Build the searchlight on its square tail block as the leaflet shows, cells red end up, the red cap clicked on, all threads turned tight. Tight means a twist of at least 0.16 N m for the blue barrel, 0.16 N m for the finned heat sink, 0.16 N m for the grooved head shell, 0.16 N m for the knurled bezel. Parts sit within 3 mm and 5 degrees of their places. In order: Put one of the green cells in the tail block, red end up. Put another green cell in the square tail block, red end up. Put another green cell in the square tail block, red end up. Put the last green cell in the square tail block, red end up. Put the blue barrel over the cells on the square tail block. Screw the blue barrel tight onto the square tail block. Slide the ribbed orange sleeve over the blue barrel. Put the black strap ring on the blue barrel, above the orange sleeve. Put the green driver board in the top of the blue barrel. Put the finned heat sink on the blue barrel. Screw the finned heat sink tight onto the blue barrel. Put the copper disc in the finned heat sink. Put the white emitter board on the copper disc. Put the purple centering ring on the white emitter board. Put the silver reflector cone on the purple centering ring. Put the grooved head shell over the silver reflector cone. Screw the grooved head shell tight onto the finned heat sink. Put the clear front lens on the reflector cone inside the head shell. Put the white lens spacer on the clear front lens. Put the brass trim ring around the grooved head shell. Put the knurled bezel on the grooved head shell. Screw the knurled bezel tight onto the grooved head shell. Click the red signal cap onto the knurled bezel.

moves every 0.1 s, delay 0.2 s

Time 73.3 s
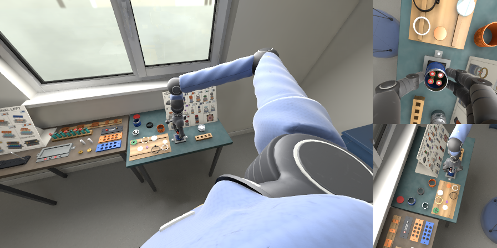C547 R489674391500600500460500592047t500465677i515534678m485534678e590555398 E465546

R501499499500453500500e502498500
R500499499500452500500
R500498500500452500500e502496500
R500499499500451500500
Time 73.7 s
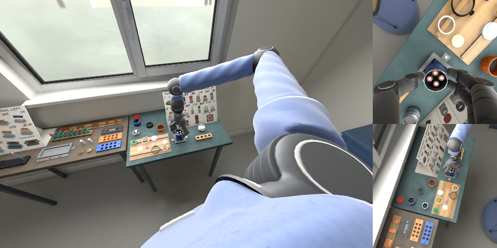C547 R490674391500600500417500556051t500463677i515536678m485536678e590554398 E465546

R499498500500452500500e499496500
R499498500500452500500
R499498500500452500500e499497500
R500498499501451500500
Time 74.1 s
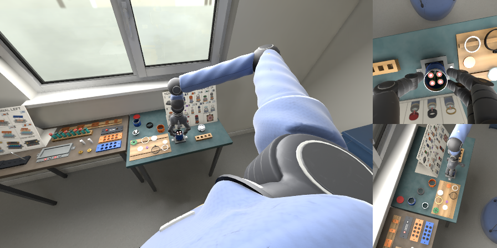C547 R489674391500600500401500489052t500462677i515537678m485536678e589551398 E465546

R500499499501452500500e499496500
R499499499500452500500
R498498499500451500500e499496500
R499499499500451500500
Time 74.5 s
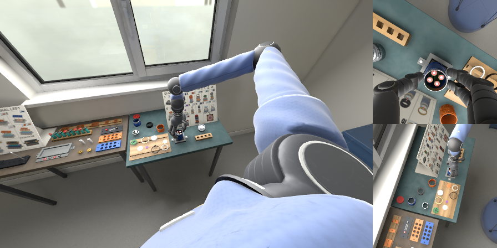C547 R489673392500600500431500427052t500462677i515537678m485536678e589549398 E465546

R499498499500450500500e499495501
R499497499500450500500
R499499498501449500500
R500501498501449500500e498496500
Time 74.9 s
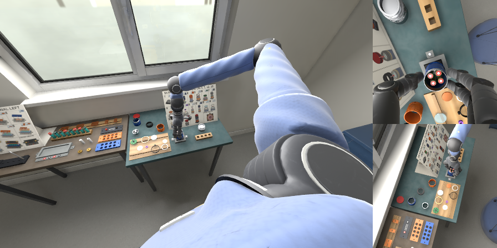C547 R489673392500600500496500400052t500462677i515537678m485536678e588547398 E465546

R500498499500450500500
R499497498500450500500
R500498498500449500500e500496500
R500498498500449500500
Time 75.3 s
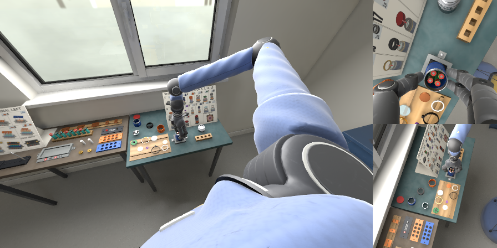C547 R489674392500600500564500423052t500462677i515537678m485536678e586546399 E465546

R500498498500449500500
R500499498500451500500t500501500i500499500e499495500
R500499498500459500500m500499500
R499499498500469500500t500504500i500496500m500497500
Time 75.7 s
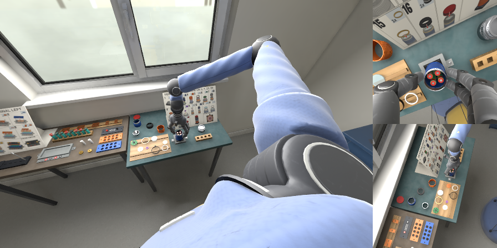C547 R489675391500600500599500487052t500462677i515537678m485536678e586544399 E465546

R500499499500482500500t500505500i500495500m500495500
R500499499t500505500i500495500m500495500
R500499499501500500500t500502499i500498499m500499499
Rt500507498i500496499m500496499
